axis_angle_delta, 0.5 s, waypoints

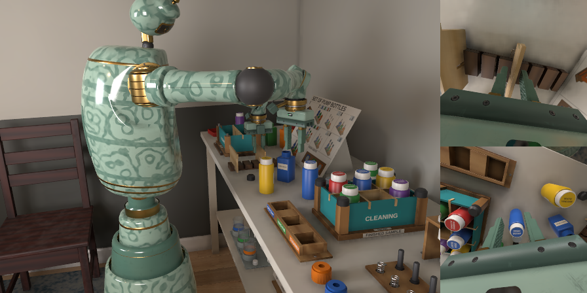R 498 -216 991, 0 0 -100, -50 86 0, 40. L 495 198 869, 0 0 -100, 100 0 0, 24. Base. Camera 79 -1315 1325, 16 95 -27, 98 -17 -4

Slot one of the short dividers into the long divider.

right position: 0.0 0.0 0.0
left position: 0.0 0.0 0.5; gripper: 0.0
base: 0.0 0.0 0.0
